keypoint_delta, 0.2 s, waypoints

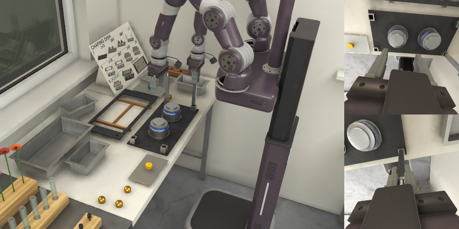R 150 897 1661, 1 100 0, 39 0 92, 16. L -29 840 1473, -1 100 0, 49 0 87, 60. Base. Camera 1861, 2 55 83, 100 -4 0

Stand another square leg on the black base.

R501506500502499506496499493 L500500500 B500500500
